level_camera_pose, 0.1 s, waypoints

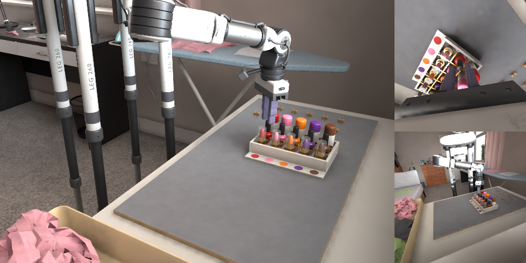R 208 430 1001, 1 100 1, -32 -1 95, 24. Base. Camera 540, 0 43 90, 100 0 0
R552607500501600501468499595024 B500500500

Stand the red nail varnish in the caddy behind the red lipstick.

R553596500500600500468500595055 B500501500
